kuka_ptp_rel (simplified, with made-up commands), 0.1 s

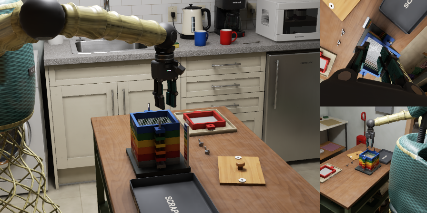R joints 115 40 62 106 105 75 -67, 730 -154 247, 1 -1 -100, -81 -59 0, 33. Torso joints 680. Base. Camera 900 -1758 771, -11 94 -32, 99 11 -2

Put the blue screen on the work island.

PTP_REL {A1 1.12, A2 0.76, A3 -0.42, A4 3.28, A5 0.18, A6 -0.23, A7 5.53}
